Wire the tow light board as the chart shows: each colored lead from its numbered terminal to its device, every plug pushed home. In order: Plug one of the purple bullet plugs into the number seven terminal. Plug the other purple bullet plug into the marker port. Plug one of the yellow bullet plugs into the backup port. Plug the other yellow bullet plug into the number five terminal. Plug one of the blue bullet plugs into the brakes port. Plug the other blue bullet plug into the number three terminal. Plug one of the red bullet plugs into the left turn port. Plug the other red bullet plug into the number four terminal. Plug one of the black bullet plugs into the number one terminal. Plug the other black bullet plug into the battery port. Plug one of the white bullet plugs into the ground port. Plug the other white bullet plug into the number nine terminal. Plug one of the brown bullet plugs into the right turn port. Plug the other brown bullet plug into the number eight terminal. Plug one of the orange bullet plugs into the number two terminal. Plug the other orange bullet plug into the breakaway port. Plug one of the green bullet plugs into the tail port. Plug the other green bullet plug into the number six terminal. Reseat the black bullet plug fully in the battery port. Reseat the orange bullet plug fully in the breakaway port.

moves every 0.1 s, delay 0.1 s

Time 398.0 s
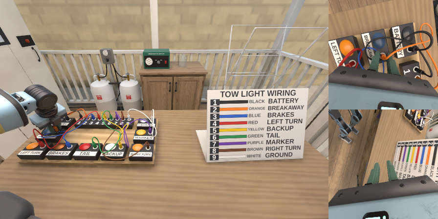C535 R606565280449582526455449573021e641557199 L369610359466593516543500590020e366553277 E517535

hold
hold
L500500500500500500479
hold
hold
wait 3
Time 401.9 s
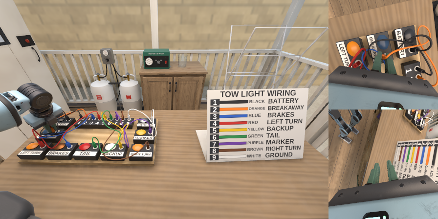C535 R606565280449582526455449573021e641557199 L367607356466593516543500590011e364551274 E517535

hold
hold
L501500505
L503500510
L504499513
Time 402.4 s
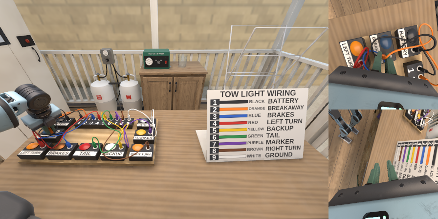C535 R606565280449582526455449573021e641557199 L367607355466593516543500590011e363551272 E517535

L504499511
L503499508
hold
L501500502
hold
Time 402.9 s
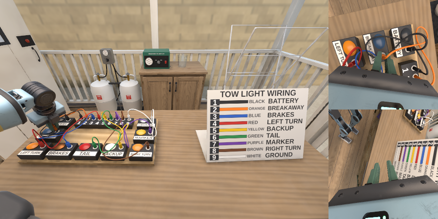C535 R606565280449582526455449573021e641557199 L369607359466593516543500590011e365552276 E517535

hold
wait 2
L499501499
L499503500
L500505500
L500506500
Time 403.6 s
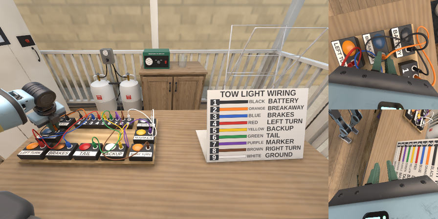C535 R606565280449582526455449573021e641557199 L369608359466593516543500590011e365553277 E517535

L500508500
L500510500
L500512500
L500515501
L500516501
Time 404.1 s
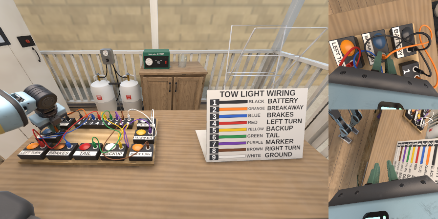C535 R606565280449582526455449573021e641557200 L368610360466592517543499590011e365553277 E517535

L499516501
hold
hold
hold
L500508500
L500501500
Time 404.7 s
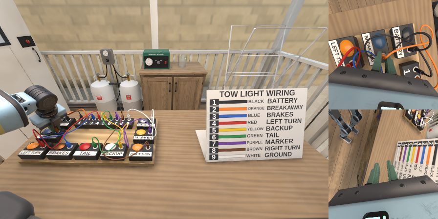C535 R606565280449582526455449573021e641557200 L368610360465592517542499591011e365553277 E517535

L500497500
L500493500
L500489500
L500486500
L500481500
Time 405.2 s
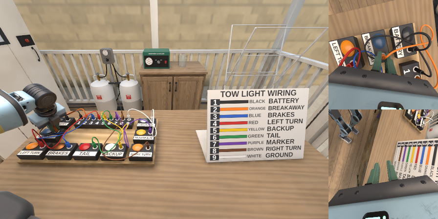C535 R607564280449582526455449573021e642557199 L369609359466593515543501590011e366553276 E517535

L500481500
L500485499
L500486500
L500491500
L501497500
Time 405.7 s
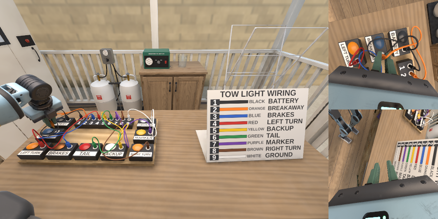C535 R606565280449582526455449573021e641557199 L368600359466593516543500590011e365551276 E517535

hold
hold
hold
hold
hold
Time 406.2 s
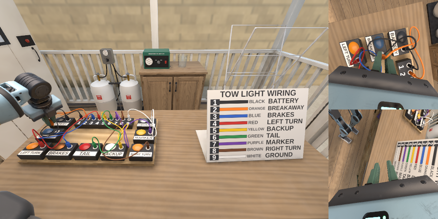C535 R606565280449582526455449573021e641557199 L369599359466593516543500590011e365551277 E517535

hold
hold
L498507499
L497513499
L498516499
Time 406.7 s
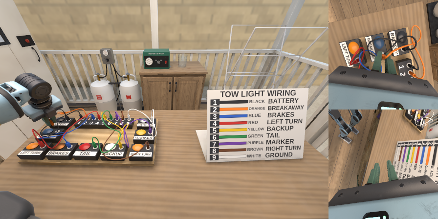C535 R606565280449582526455449573021e641557199 L368600359466593516543500590011e365551276 E517535

L499514500
L500511500
L501507500
L502503500
L503501501
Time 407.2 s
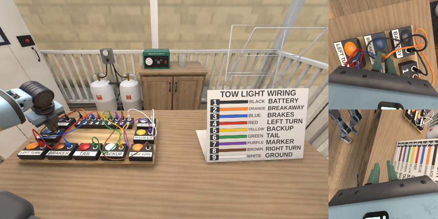C535 R606565280449582526455449573021e641557199 L368607359466593516543500590011e365553276 E517535

L505501501
L507500501e502498504
L508500501e502497504
L509499502
L509500502
